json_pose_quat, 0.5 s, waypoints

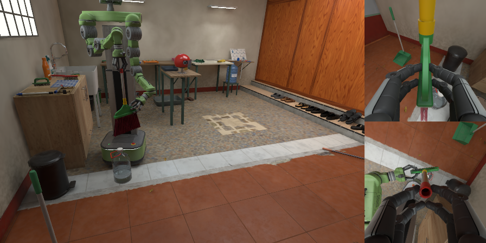R 489 145 1093, 0 0 -100, 63 -78 0, 18, tips 19 -16 147, 18 18 147, -18 7 144, -18 -8 144. L 457 200 755, 61 -62 -50, -71 -70 0, 5, tips 19 11 146, 18 -11 145, -18 -20 145, -18 20 146. Base. Camera 2111 526 1347, -92 6 -39, 5 100 2
{"right": {"position": [0.489, 0.145, 1.093], "rotation": [0.000, -0.942, -0.335, -0.002], "gripper": 0.018, "thumb": [0.019, -0.016, 0.147], "index": [0.018, 0.018, 0.147], "middle": [-0.018, 0.007, 0.144], "ring": [-0.018, -0.008, 0.144]}, "left": {"position": [0.457, 0.200, 0.755], "rotation": [0.192, 0.800, -0.335, 0.459], "gripper": 0.005, "thumb": [0.019, 0.011, 0.146], "index": [0.018, -0.011, 0.145], "middle": [-0.018, -0.020, 0.145], "ring": [-0.018, 0.020, 0.146]}, "base": [0.000, 0.000, 0.000]}

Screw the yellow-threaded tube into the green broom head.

{"right": {"position": [0.486, 0.148, 1.093], "rotation": [-0.001, -0.973, -0.230, -0.001], "gripper": 0.004, "thumb": [0.018, -0.014, 0.146], "index": [0.018, 0.015, 0.146], "middle": [-0.018, 0.009, 0.144], "ring": [-0.018, -0.009, 0.144]}, "left": {"position": [0.457, 0.200, 0.756], "rotation": [0.193, 0.799, -0.334, 0.462], "gripper": 0.000, "thumb": [0.019, -0.015, 0.131], "index": [0.017, 0.025, 0.120], "middle": [-0.019, 0.015, 0.127], "ring": [-0.019, -0.014, 0.131]}}
